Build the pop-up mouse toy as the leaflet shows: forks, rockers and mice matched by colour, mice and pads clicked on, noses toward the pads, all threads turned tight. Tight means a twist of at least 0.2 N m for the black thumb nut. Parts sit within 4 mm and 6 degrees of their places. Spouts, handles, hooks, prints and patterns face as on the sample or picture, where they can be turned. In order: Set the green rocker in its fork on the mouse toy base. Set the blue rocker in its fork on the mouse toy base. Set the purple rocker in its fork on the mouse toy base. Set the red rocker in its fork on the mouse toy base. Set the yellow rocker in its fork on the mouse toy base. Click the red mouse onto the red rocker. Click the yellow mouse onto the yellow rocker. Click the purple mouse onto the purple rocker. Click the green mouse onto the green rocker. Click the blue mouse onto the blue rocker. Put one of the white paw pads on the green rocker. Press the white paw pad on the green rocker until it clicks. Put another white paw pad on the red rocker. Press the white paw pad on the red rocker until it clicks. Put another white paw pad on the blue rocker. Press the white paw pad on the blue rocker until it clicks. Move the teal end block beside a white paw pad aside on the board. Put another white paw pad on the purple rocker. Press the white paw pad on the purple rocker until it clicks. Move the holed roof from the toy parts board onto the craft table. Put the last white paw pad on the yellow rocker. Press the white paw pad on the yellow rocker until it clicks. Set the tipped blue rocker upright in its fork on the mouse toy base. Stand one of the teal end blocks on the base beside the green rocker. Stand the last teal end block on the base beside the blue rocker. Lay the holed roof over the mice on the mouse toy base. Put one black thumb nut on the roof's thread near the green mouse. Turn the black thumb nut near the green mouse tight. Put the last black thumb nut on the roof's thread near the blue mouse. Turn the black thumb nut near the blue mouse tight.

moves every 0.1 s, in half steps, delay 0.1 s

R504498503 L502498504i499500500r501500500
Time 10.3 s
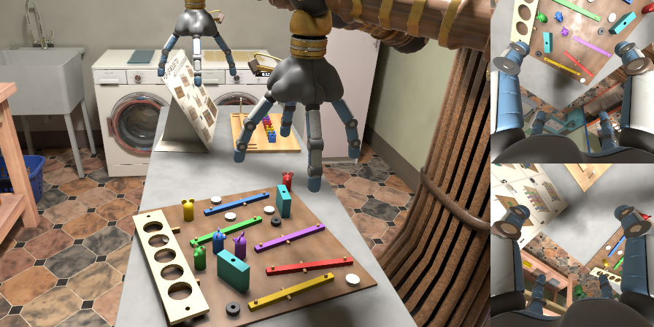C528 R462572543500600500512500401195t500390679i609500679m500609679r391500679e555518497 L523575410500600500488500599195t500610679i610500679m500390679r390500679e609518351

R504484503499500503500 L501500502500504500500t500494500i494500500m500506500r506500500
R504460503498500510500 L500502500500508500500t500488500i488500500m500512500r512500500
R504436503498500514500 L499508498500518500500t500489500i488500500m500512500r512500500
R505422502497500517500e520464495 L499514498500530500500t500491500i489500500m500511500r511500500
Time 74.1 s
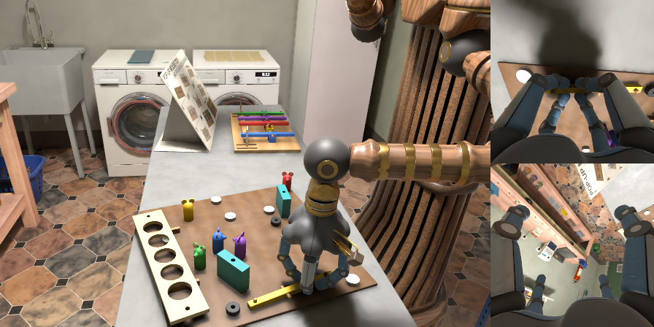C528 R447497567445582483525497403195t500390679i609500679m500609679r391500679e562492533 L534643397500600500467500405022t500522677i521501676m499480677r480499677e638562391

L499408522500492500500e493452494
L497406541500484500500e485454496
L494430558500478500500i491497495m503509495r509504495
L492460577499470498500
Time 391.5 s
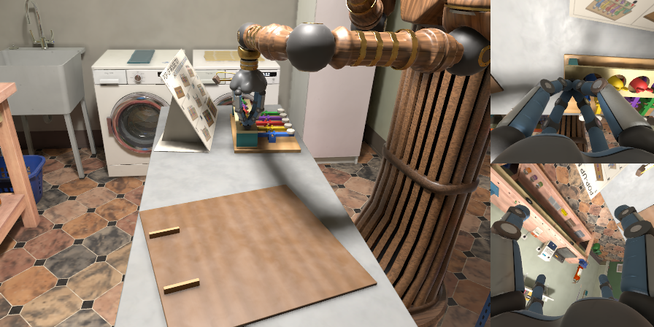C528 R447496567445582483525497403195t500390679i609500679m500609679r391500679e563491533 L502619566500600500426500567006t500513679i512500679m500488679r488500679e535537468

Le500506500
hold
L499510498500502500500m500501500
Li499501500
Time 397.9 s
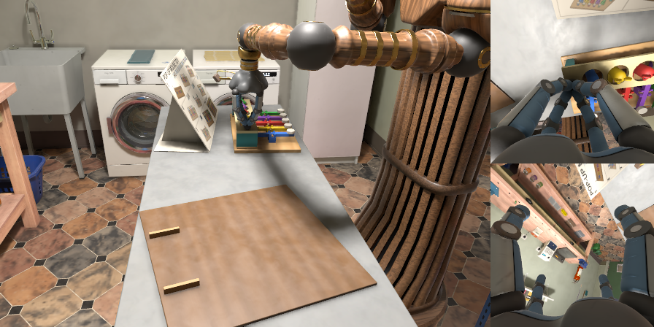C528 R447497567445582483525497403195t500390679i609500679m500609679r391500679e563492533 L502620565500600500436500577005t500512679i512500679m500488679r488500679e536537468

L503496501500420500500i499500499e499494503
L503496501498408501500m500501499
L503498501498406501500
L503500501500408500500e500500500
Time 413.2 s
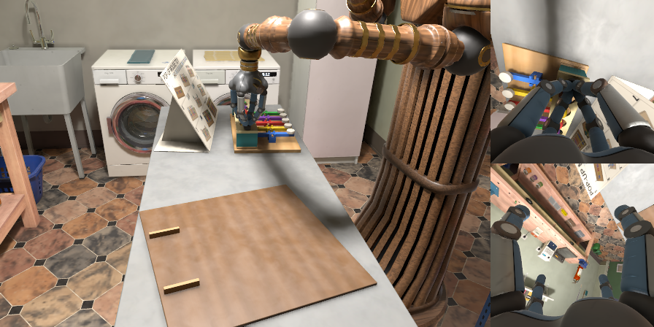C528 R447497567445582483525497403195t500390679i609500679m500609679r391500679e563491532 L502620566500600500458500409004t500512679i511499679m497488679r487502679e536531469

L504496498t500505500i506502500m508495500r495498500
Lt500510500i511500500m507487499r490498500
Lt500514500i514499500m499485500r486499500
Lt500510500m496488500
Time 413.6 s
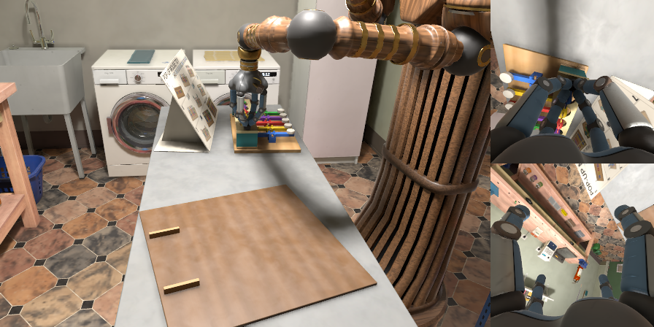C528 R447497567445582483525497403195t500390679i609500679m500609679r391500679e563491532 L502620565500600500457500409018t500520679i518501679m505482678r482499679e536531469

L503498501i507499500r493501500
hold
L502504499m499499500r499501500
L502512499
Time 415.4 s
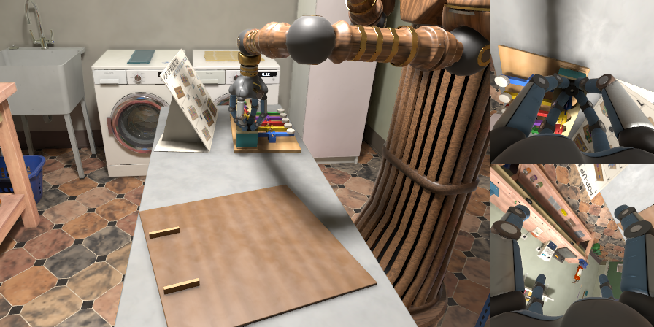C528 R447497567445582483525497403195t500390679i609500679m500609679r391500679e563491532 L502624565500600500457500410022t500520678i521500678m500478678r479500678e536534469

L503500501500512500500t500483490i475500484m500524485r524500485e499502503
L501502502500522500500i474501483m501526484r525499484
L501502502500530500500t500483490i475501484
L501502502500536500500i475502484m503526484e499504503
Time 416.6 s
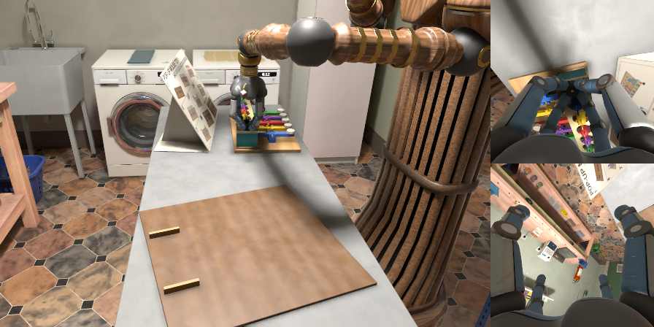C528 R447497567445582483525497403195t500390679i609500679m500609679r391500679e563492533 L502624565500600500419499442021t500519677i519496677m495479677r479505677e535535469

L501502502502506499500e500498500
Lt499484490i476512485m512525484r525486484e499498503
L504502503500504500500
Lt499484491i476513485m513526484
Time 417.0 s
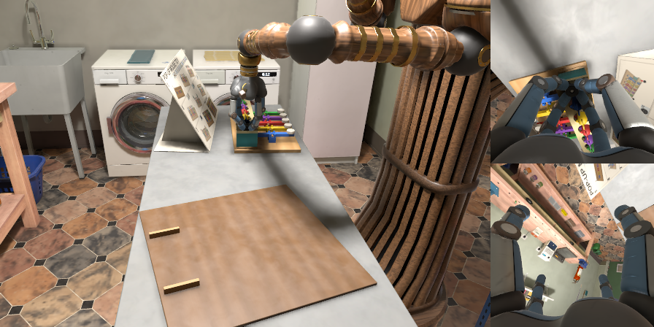C528 R447496567445582483525497403195t500390679i609500679m500609679r391500679e563491532 L502624565500600500417500444021t500519677i520497677m496479677r479503677e535534469

hold
Lt499484490i475513484r525486484
hold
L503500501500492500500
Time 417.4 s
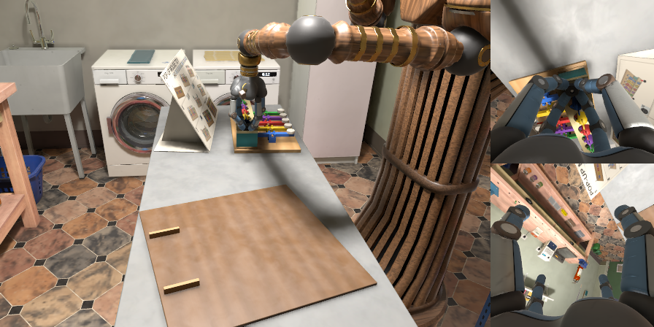C528 R447497567445582483525497403195t500390679i609500679m500609679r391500679e563491532 L502624565500600500417500444021t500519677i520498677m497479677r479502677e535534469

L503498501500482500500t499487493i479508487m507522487r522491487
L502498499500488500500t500495497i492504496m504508496r508496496
Lt500501500i500499500m499500500r500501500
L503498501500500500500i501499500m499499500r499500500
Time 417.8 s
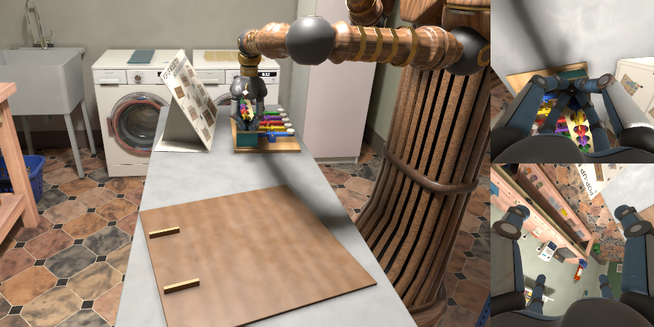C528 R447497567445582483525497403195t500390679i609500679m500609679r391500679e563491532 L502624565500600500423500436023t500520677i521498678m498478678r479502678e535534469

Lt500501500i501500500m500499500r498500500
Lt500502499i501500499m500498499r498499499
Li501500499
hold
L502498499500498500500
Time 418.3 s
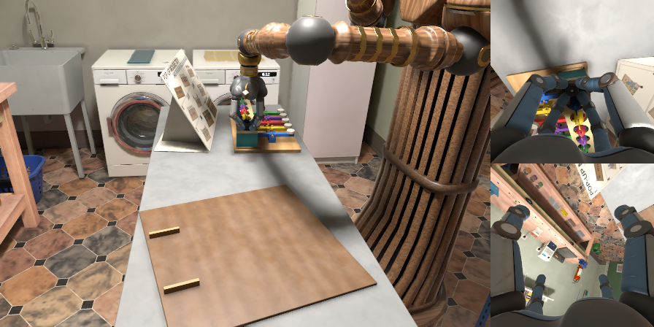C528 R447497567445582483525497403195t500390679i609500679m500609679r391500679e563491532 L502624565500600500423500436028t500523677i523497677m497475677r476503677e535534469

L502498499500476500500m500501500
L503498501500452500500t500502501i502501501m502500501r499499501e499500503
L503498501500444500500
L501498502500450500500t500502502i501503502m503499502r499498502
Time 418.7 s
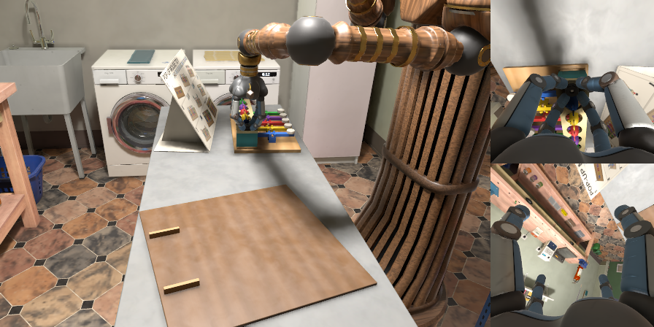C528 R447497567445582483525497403195t500390679i609500679m500609679r391500679e563491532 L502624565500600500436500423029t500524677i523497677m497475677r476502677e536534469

L501498502500470500500t500498501i498502501m502502501r502498501e499500503
L503498501500490500500t500497501i497502501m501503501r503498501
Lt500495500i495500500m500505500r505499500
Lt500498499i496500498m500504498r504500498
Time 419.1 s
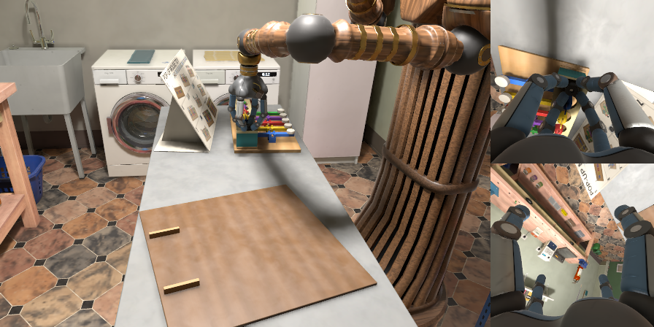C528 R447497567445582483525497403195t500390679i609500679m500609679r391500679e563491532 L502624565500600500457500410029t500524679i524500679m500475679r475500679e535533469

Lt500493496i488500494m500512494r512500494
Lt500487492i479500487m500521487r521500487
L502502499500510500500t500483490i474500484m500526484r526500484
L502502499500522500500i474500484m500526484
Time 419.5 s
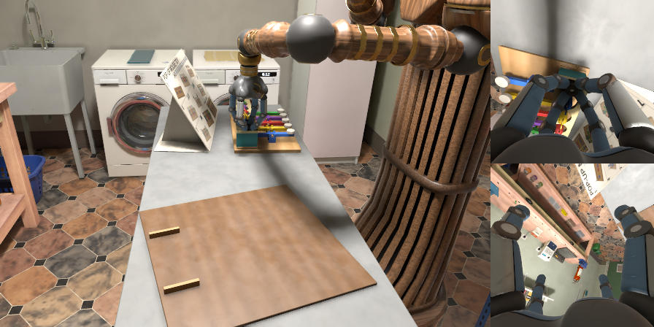C528 R447497567445582483525497403195t500390679i609500679m500609679r391500679e563491532 L502624565500600500457500410022t500520678i521500678m500479678r479500678e535533469

L502502499500530500500m501526484
L500502500500536500500i475502484r526498484e499506503
L500502500498538501500m504526484
L501502502498536501500i476505484m506526484r526495484
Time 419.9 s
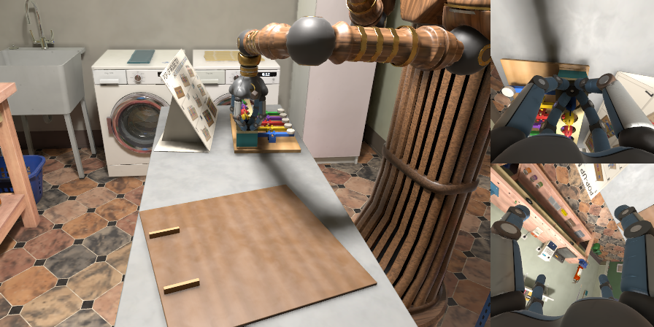C528 R447497567445582483525497403195t500390679i609500679m500609679r391500679e563491532 L502624565500600500439501421021t500520677i519497677m496479677r479503677e536534469

L501502502500532500500i476507485m508526484r526493484
L500502500500526500500e500502500
L501502502500520500500i476510485m511525484r525490484
L501502502500516500500i476512485m513525485r525488485
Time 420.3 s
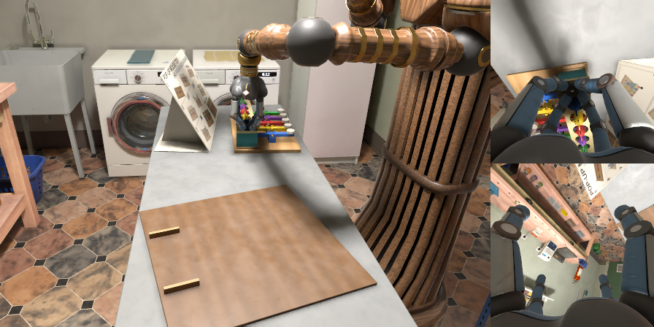C528 R447497567445582483525497403195t500390679i609500679m500609679r391500679e563491532 L502624565500600500423500437021t500520677i519495677m493479677r480505677e536534469

L501502502500512500500
L503502501500508500500i475513485m515525485r525486485
L503502501500506500500i475514485r525485485
L503502501500506500500
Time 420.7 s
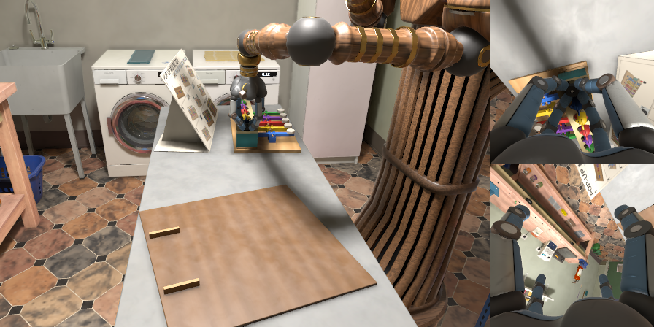C528 R447497567445582483525497403195t500390679i609500679m500609679r391500679e563492533 L502624565500600500418500443020t500519677i519495677m493479677r480506677e536535469

Lt499484491i475515484m516525484r525483484
hold
Lt499484491i475516484m517526484r524482484
hold
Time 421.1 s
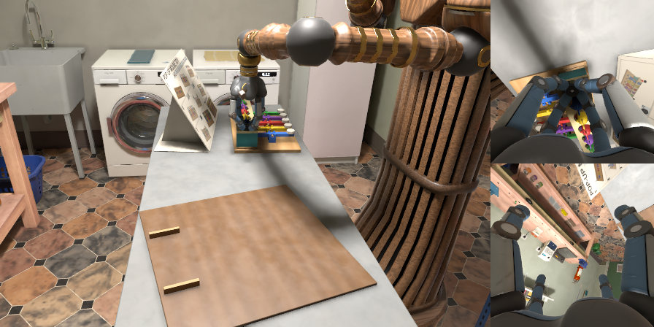C528 R447497567445582483525497403195t500390679i609500679m500609679r391500679e563492533 L502624565500600500417500444021t500520677i520497677m494479677r480505677e536535469

Lt499484490i475516483m517526483r524482484
Lt499484490
L502502499t499484490i474515483
Lt499484490m516526483r524483484
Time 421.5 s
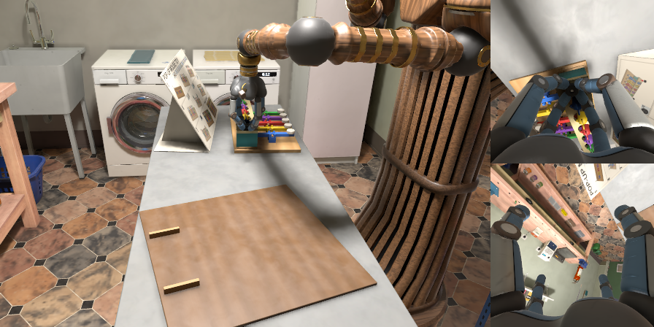C528 R447497567445582483525497403195t500390679i609500679m500609679r391500679e563492533 L502624565500600500417500444021t500520677i521499677m496479677r480503677e535535469

L502500499500498500500t499484491
L504500498498486501500t499485491i474510483m517526483
L504498498498484501500t499492496i486504493m505515493r513495493
Lt500500499i500499500m499500500r500501500
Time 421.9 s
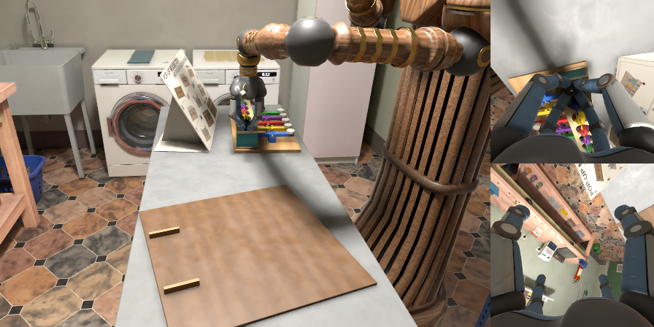C528 R447497567445582483525497403195t500390679i609500679m500609679r391500679e563492533 L502624565500600500421500439021t500519677i521503677m498479678r480501677e535535469

Lt500501500i501499500m499499500r499501500
Lt500501500i501499500m500499500r498500500
L503500501t500501499i502500499m501498499r499499499
Lt500502499r499499499
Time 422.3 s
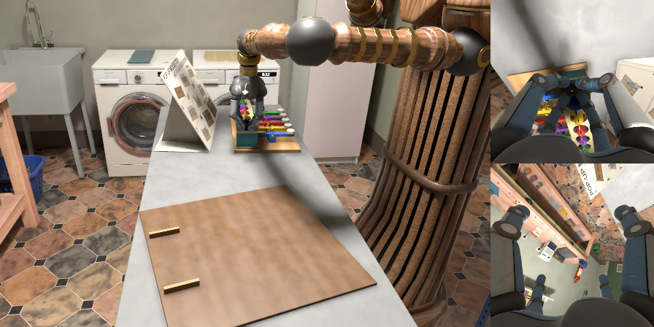C528 R447497567445582483525497403195t500390679i609500679m500609679r391500679e563491532 L502624565500600500423500436025t500521677i522502678m496477678r478503678e535535469

hold
Lt500501500
L503494501501496502500m501499500r499499500
L503486501501488502500
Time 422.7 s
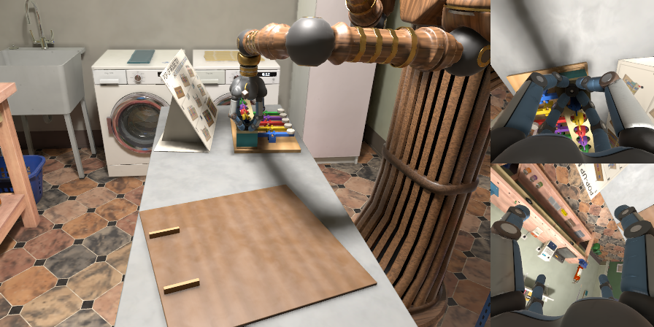C528 R447497567445582483525497403195t500390679i609500679m500609679r391500679e563491532 L502624565500600500423500437028t500523676i523502677m496475677r477502677e535535469

L504484500500488500500t500507501i508500501m501493501r492499501e502486499
L508486498500494500500t500514501i514499501m502487501r486499501e501492497
L514482496500496500500t500519502i519499502m502482502r481499502e503494492
L520476491t500520501i520499501m502481501r480499501e507486486
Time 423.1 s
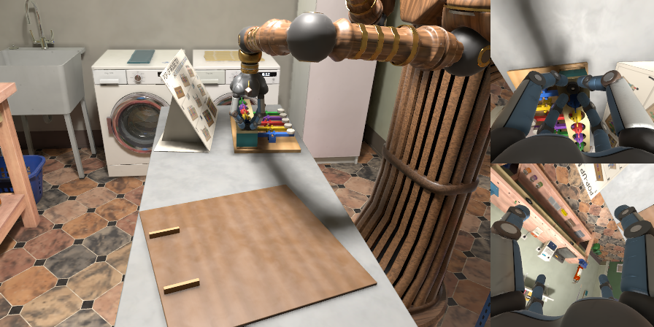C528 R447497567445582483525497403195t500390679i609500679m500609679r391500679e563491532 L503622565500600500427500431040t500530677i529502678m498470678r470501678e536532468

L529466486500496500500i514499501
L539454484500496500500m501492500
L547444482499494498500
L552440478499494498500e519462469
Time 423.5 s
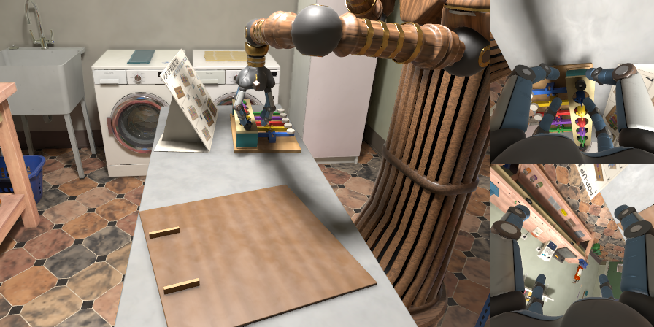C528 R447497567445582483525497403195t500390679i609500679m500609679r391500679e563491533 L509614562499600500429500429078t500549678i548500679m500452679r451500679e538527464

L552438480500494500500i501500500
L549444481499494498500
L541454483499494498500
L532462487499496498500
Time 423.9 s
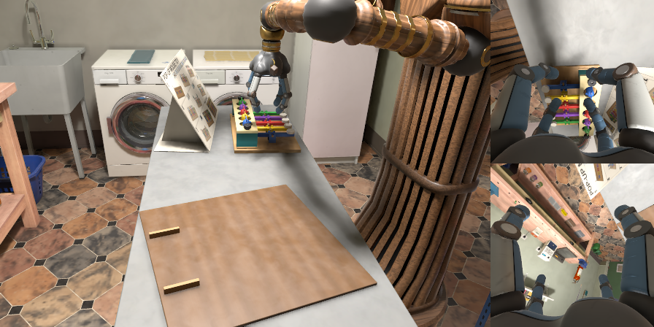C528 R447497567445582483525497403195t500390679i609500679m500609679r391500679e563491532 L520601557499600500433500426079t500550678i549500679m500450679r450500679e543519457

L523472492e510482489
L514484498499498498500
L509492500
L504496500
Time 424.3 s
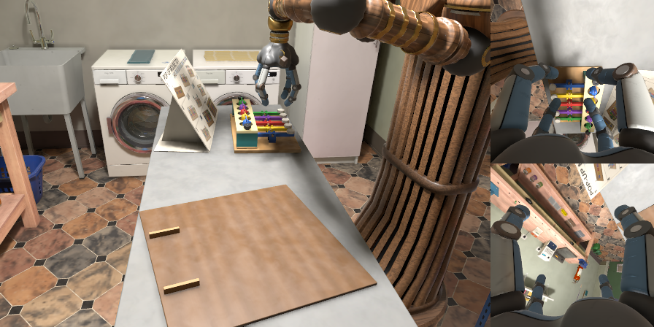C528 R447497567445582483525497403195t500390679i609500679m500609679r391500679e563491532 L524595555500600500435500424079t500550678i550500679m500450679r450500679e545514454

hold
hold
hold
hold
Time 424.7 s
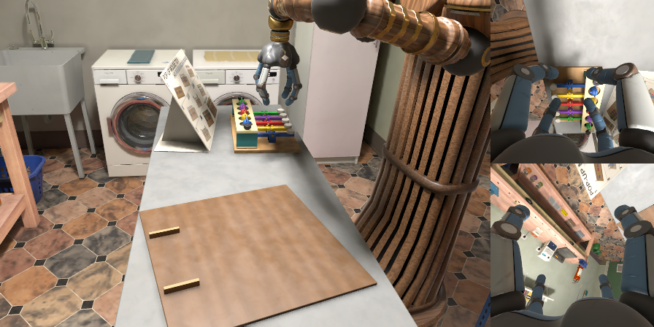C528 R447497567445582483525497403195t500390679i609500679m500609679r391500679e563491532 L525595555500600500435500424079t500550678i550500679m500450679r450500679e545514454

hold
hold
hold
hold
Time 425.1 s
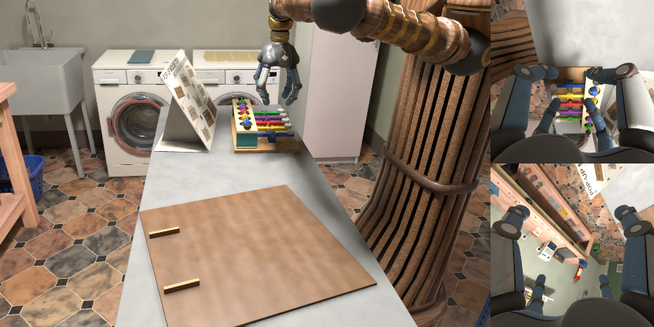C528 R447497567445582483525497403195t500390679i609500679m500609679r391500679e563491532 L525595555500600500435500424079t500550678i550500679m500450679r450500679e545514454

done
